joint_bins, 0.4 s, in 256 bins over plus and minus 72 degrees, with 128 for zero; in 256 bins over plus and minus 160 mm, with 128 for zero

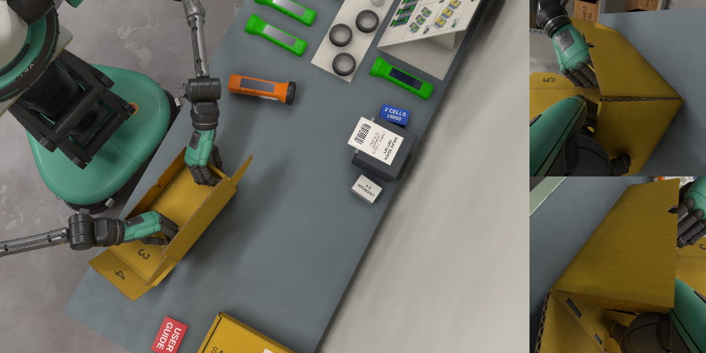R joints 63 52 -66 108 53 -36 -43, 591 -104 23, 70 -7 -71, 8 100 -2, 0, tips 17 46 121, 19 58 125, 5 55 124, -11 53 119, -27 56 108. L joints 45 44 -39 108 67 -51 -66, 574 99 48, 65 -6 -76, 4 100 -4, 15, tips 15 -35 123, 22 -66 125, 4 -63 124, -12 -61 122, -28 -63 109. Torso joints 190. Base. Camera 814 -9 1339, -11 13 -99, 78 63 0

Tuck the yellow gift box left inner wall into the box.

128 128 128 128 128 128 128 0 128 128 128 128 128 128 128 128 128 128 128 128 128 128 128 128 128 128 128 128 128 128 1 128 124 125 128 129 127 128 129 127 129 133 126 128 129 128 128 128 128 128
